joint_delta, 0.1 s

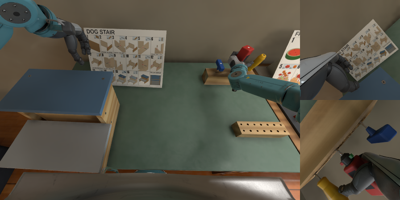R joints 71 42 -99 57 -30 -48 42, 695 -506 948, 47 -88 -5, 88 47 -1, 56, tips 15 8 125, 22 84 125, 5 74 122. L joints 74 52 -48 121 57 -97 53, 495 240 1103, 0 0 -100, -100 0 0, 40, tips 15 -19 124, 21 -74 125, 4 -75 125. Torso joints 329. Base. Camera 132 1 1372, 56 1 -83, 2 -100 0

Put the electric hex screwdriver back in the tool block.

R518509477529522484492507t500499499i499501500m499508502 Lt500500500 B500500500
